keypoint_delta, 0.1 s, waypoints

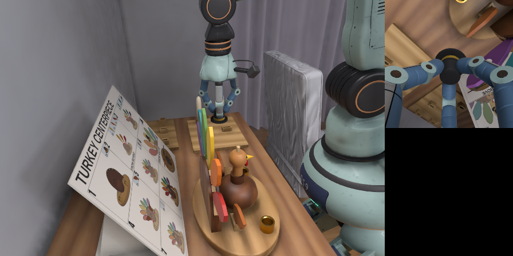R 57 277 616, 3 100 6, -91 5 -41, 20, tips 0 -15 146, 16 10 147, -17 10 146. Base. Camera 481, -3 47 88, 100 6 0

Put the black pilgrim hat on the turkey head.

R512480411494500483517499508t500512493i484490491m516490491 B499500500
